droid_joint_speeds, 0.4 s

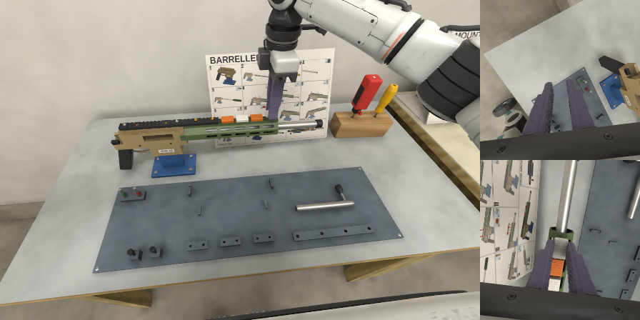R joints 90 19 -78 62 84 -101 -48, 580 -139 1005, 0 -1 -100, -100 0 0, 21. L joints 107 97 -83 131 94 -95 -76, 352 400 1064, 31 0 -95, 89 -34 29, 22. Torso joints 381. Base. Head -6 51. Camera 146 -8 1344, 63 -7 -78, -10 -99 0

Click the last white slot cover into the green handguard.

[-0.05, 0.02, 0.00, 0.03, -0.02, 0.05, 0.01, 1.00, 0.00, 0.00, 0.00, 0.00, 0.00, 0.00, 0.00, 0.83, 0.000, 0.000, 0.000, 0.000, 0.00, 0.00]
